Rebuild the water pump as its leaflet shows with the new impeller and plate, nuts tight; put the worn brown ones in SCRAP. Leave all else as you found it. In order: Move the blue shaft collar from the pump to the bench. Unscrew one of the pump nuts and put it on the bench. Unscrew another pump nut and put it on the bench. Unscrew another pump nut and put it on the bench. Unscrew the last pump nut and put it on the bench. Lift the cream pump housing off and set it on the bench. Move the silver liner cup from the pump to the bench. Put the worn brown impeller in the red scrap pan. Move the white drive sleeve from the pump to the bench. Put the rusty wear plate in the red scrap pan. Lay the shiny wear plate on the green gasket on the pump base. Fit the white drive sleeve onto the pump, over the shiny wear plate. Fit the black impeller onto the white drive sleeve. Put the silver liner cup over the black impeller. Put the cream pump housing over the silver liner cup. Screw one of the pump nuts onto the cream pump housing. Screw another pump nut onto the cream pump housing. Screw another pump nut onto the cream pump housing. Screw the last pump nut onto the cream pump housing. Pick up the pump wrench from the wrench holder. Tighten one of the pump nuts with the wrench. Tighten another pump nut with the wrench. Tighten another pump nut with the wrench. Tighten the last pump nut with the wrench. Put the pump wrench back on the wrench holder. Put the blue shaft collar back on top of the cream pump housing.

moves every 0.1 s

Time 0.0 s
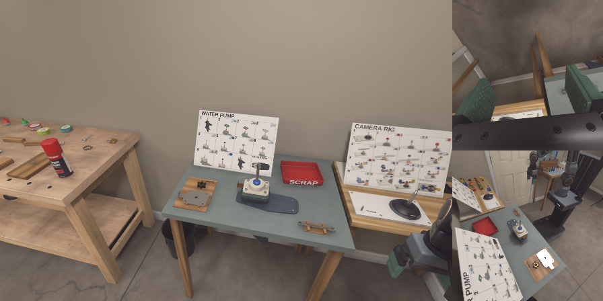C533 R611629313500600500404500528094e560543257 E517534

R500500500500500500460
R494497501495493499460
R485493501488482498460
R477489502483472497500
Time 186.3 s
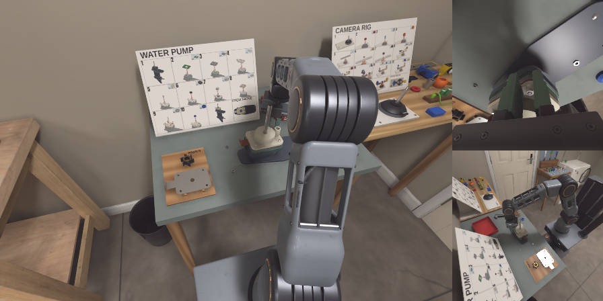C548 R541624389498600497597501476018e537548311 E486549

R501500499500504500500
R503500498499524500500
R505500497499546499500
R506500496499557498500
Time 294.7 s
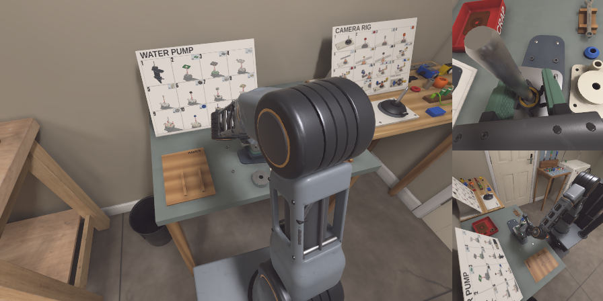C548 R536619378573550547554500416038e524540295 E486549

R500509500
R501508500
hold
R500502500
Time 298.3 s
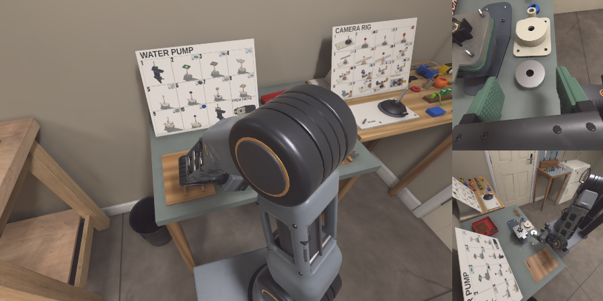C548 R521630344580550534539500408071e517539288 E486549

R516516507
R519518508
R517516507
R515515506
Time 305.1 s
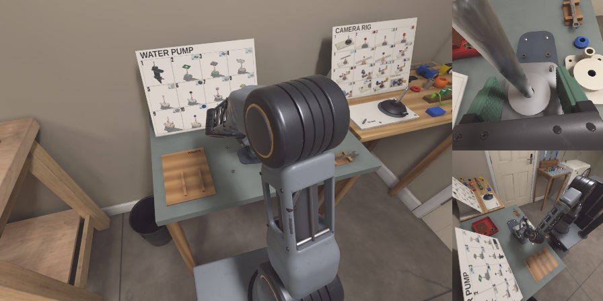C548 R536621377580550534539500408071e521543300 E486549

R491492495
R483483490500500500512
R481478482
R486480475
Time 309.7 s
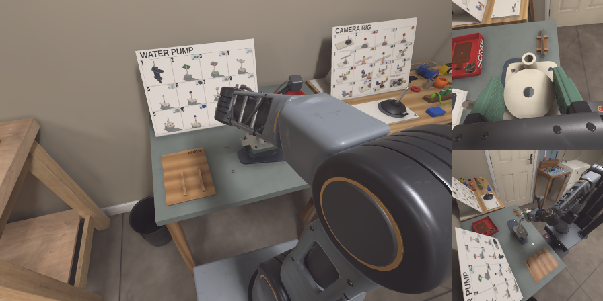C548 R544591359580550533539500408064e534535270 E486549

R474468529
R473484536
R478497534
R484504527501499500500
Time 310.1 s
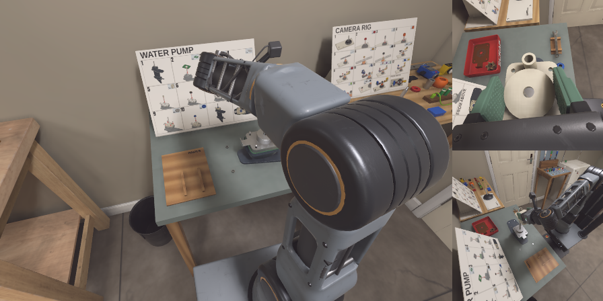C548 R533582371580550533538499407064e528537281 E486549

R492504514
R497502505
hold
hold
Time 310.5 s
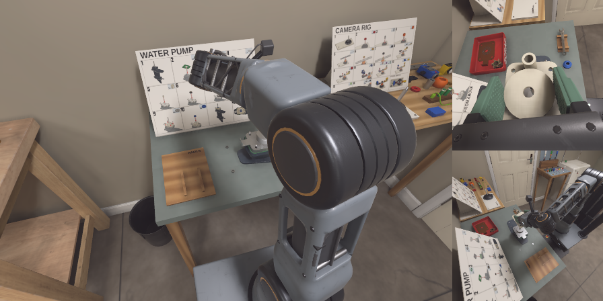C548 R531583375580550534539500408064e526537285 E486549

R507501502
R513503504
R512509504
R506514502
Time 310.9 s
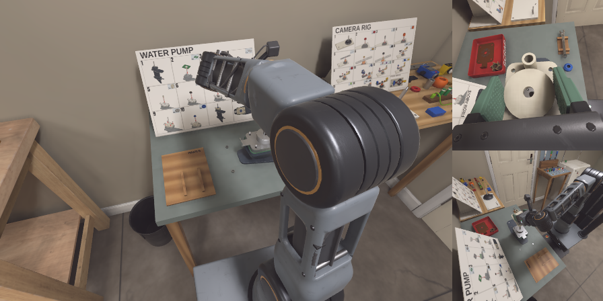C548 R535585377580550534539500408064e527537285 E486549

R502516500
R501516499
R500514500
R500511500
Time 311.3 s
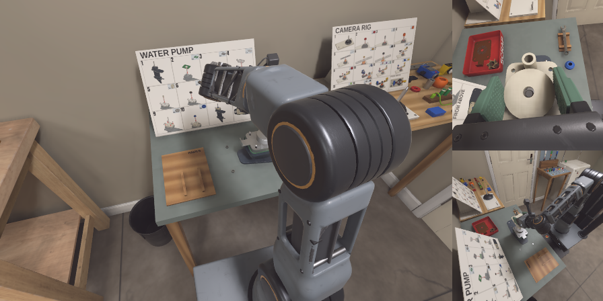C548 R535591377580550534539500408064e526538287 E486549

R500506500
hold
hold
hold
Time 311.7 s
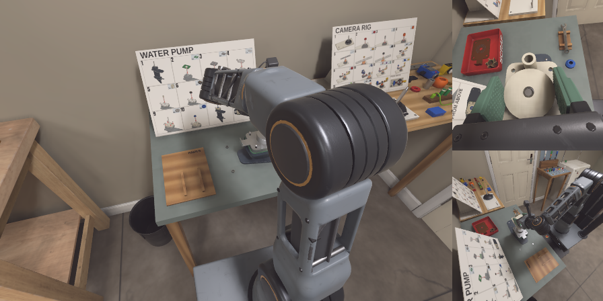C548 R535593377580550534539500408064e526538287 E486549

R500514500
R500528500
R500539501
R500541501
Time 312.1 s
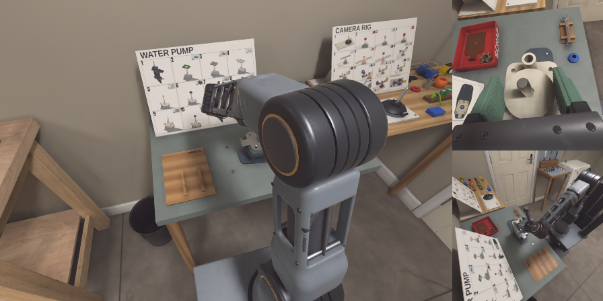C548 R535605377580550534539500408064e525539291 E486549

R501540501
R501535500
R501526500
R501519500
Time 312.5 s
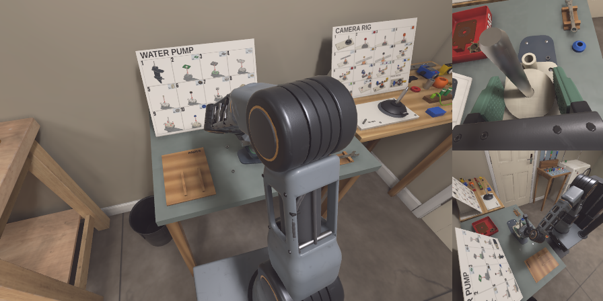C548 R536618377580550534539500408064e522542298 E486549

R501511501
hold
R500501501499500500500
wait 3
R501501501499500500520
hold
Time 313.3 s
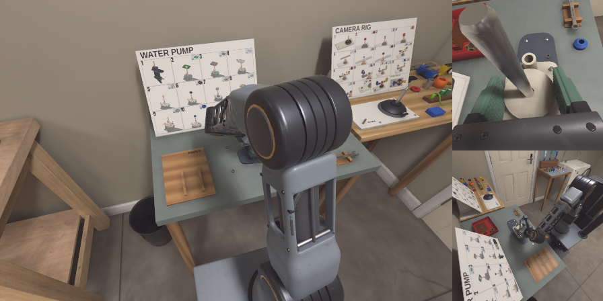C548 R536620377580550534539500408064e521543300 E486549

hold
hold
hold
hold
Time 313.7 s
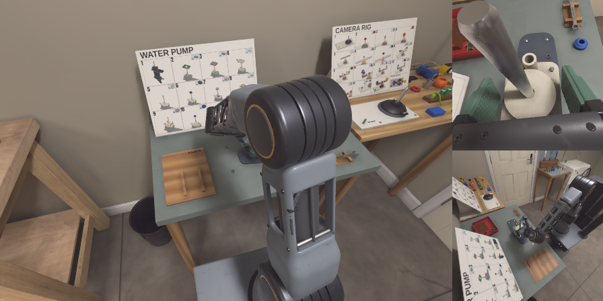C548 R536620377580550534539500408084e521543300 E486549

hold
R500499500
hold
hold
hold
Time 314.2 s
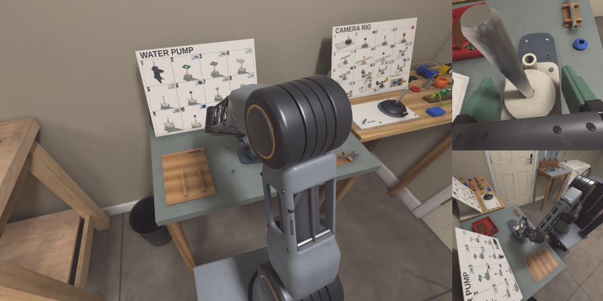C548 R536620377580550533539500408084e521543300 E486549

R491491496
R483482493500500501460
R479475492500499502460
R481471495499498503460
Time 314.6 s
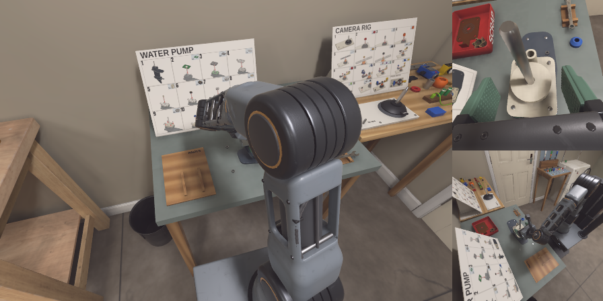C548 R529612375579552534540500408084e521541295 E486549

R484461498497497506500
R486451501495497509460
R490446504494496512460
R493447507493495513464
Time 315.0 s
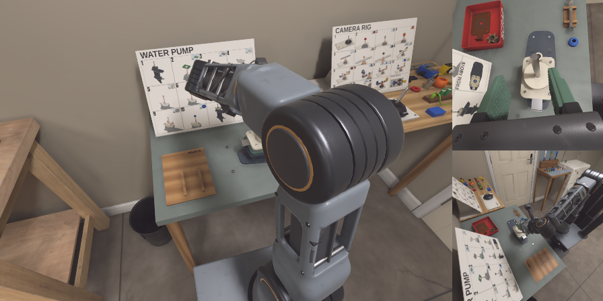C548 R524592375568565534545500411048e525538287 E486549

R499454510493494513500
R506466512493494513500
R516482516493494512500
R525496519493494512500
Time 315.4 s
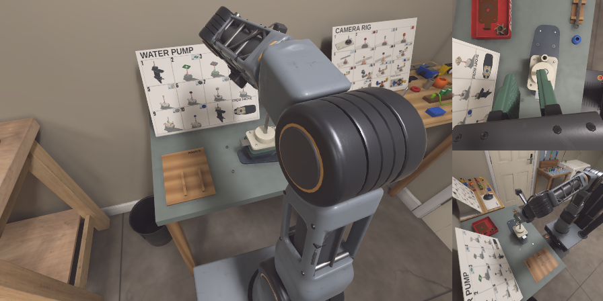C548 R528580381552579531553499415026e528537285 E486549

R534512522492495513500
R539524523492495513500
R539535521492494512500
R536542518491494512500
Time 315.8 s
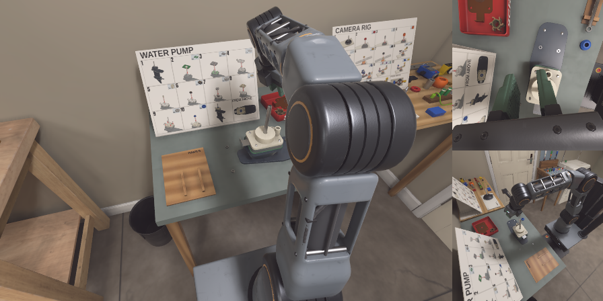C548 R543591390534591524560499420026e531539293 E486549

R531549513490494512500
R526554508490494512500
R521557503491494511500
R519557502491495511500
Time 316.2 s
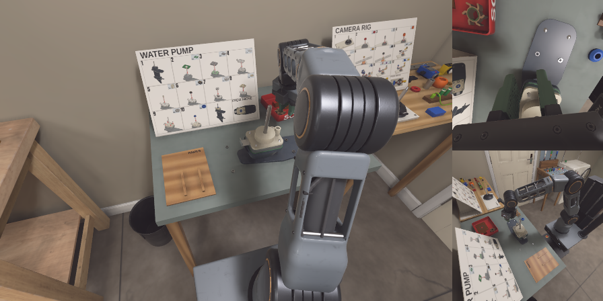C548 R553614393516598513566499425026e537544304 E486549

R517557501491495511500
R516553501491495510500
R513543500493496508500
R509530501495497506500
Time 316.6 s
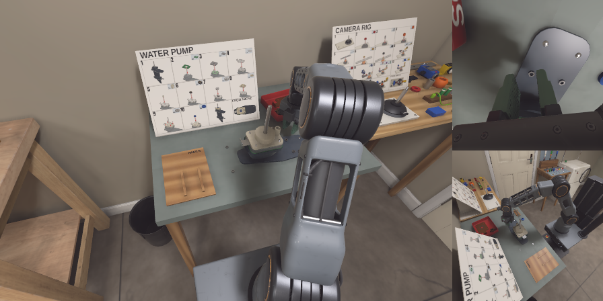C548 R560634393502600501571500430026e543551315 E486549

R505515500
R502505500
R500500499500500500500
hold
R499501500
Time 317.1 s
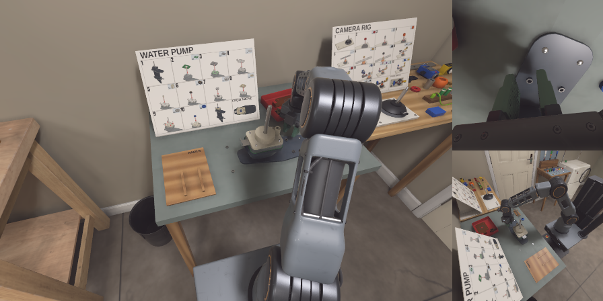C548 R560636393500600500572500430026e544553318 E486549

R498508499
R498515497500501500500
R498517497
R499515499
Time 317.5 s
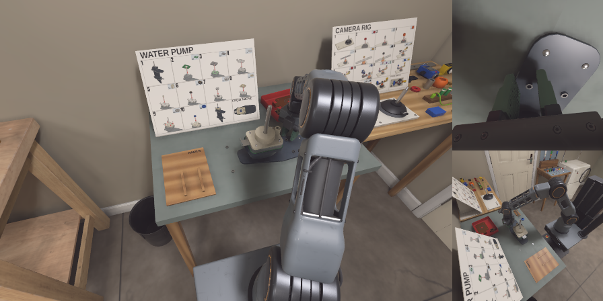C548 R560641393500600500571500430026e544554319 E486549

R500509500
R500503500500500500474
hold
hold
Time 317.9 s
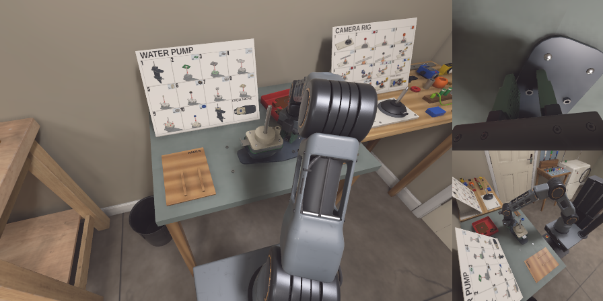C548 R560643393500600500571500430026e544555320 E486549

hold
hold
hold
hold
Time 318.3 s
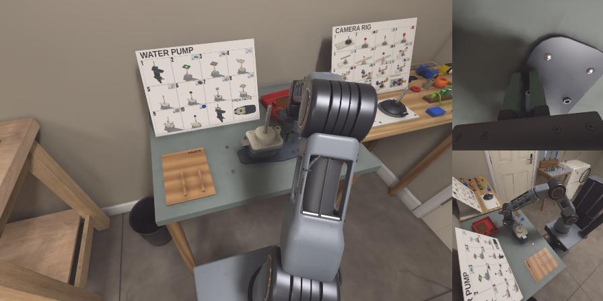C548 R560643393500600500571500430009e544555320 E486549

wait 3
R500494500
R499486500
R495473500500495500500
R488463500500489501500
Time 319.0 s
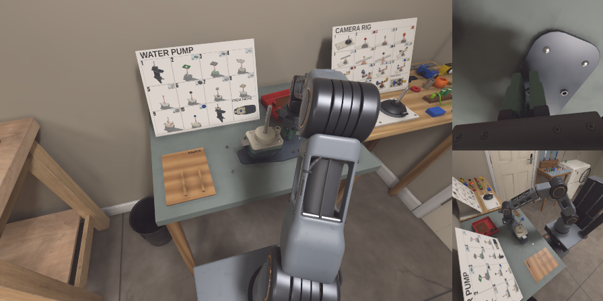C548 R559638393500600500573500432009e544553318 E486549

R477458499499479501500
R468460498498471502500
R467469497498471502500
R473481496499477501500
